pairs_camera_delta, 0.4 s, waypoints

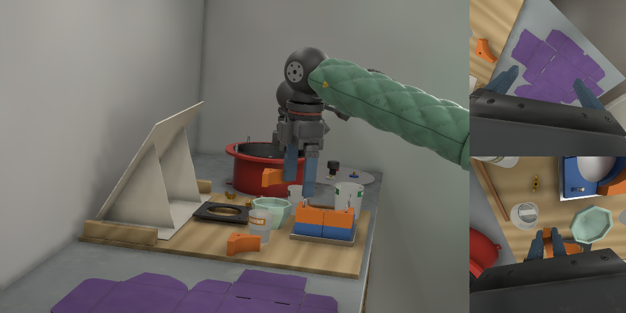R 135 49 2010, -7 98 21, -11 20 -97, 16. L 121 48 1469, -6 98 20, 19 21 -96, 110. Base. Camera 576, 7 -98 -21

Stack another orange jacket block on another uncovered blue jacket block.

R: position x=+97 y=+2 z=-78 rotation rx=-0.7 ry=+5.7 rz=+0.8 grip=-16 | L: position x=+0 y=+0 z=+0 rotation rx=+0.0 ry=+0.0 rz=+0.1
